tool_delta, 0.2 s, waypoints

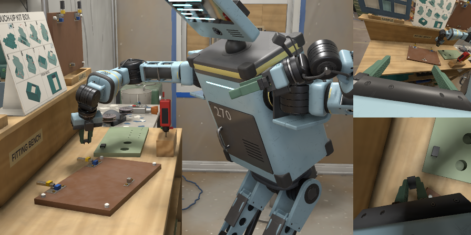R -357 513 1697, -16 91 37, 91 -1 42, 20. L 157 202 1097, -87 39 31, 34 1 94, 110. Base. Camera 600, 0 24 97, 100 0 0

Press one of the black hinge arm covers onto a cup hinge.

R460465482507499485480 L500500500 B500500500
